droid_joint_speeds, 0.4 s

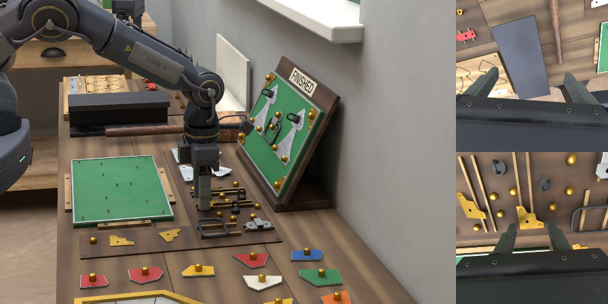R joints -12 65 4 65 -27 60 11, 591 -55 28, -1 0 -100, 33 -94 0, 52. L joints 17 2 -15 100 -18 68 -27, 330 451 228, 0 0 -100, 0 -100 0, 110. Torso joints 505. Base. Camera 808 -1399 590, -12 94 -32, 99 13 1

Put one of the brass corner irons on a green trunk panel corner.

[0.01, 0.03, -0.01, -0.01, 0.00, -0.02, 0.00, 0.67, 0.00, 0.00, 0.00, 0.00, 0.00, 0.00, 0.00, 0.00, 0.000, 0.000, 0.000, 0.000]
